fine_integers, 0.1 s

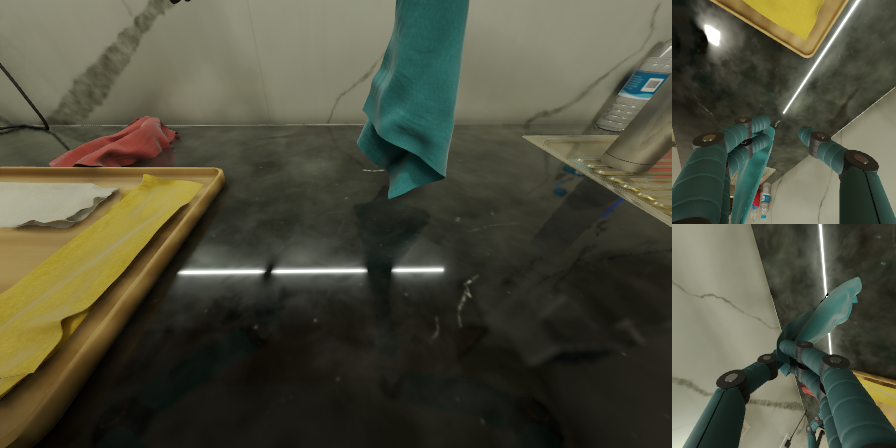R 495 -118 1174, 62 13 -77, -78 19 -60, 0, tips 0 -5 146, 12 3 146, -12 6 148. L 490 144 1085, 14 -33 -93, 91 41 -1, 31, tips 0 25 145, 12 -23 146, -12 -23 146. Base. Head 0 42. Camera 192 0 1052, 74 0 -67, 0 -100 0
49547,-11811,117408,-16413,18916,-4310,0,0,-473,14625,1151,337,14617,-1151,578,14839,49009,14372,108457,15266,23777,-2920,3054,0,2460,14531,1151,-2292,14642,-1151,-2315,14644,0,0,0,-5,7342

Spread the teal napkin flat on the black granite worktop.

49692,-12036,118218,-16631,18671,-4913,23,0,1400,13608,1152,-846,14017,-1152,-1190,13952,48541,14470,107538,15688,22928,-3552,3062,0,2448,14527,1151,-2304,14636,-1151,-2392,14674,-1,-2,0,-1,7338
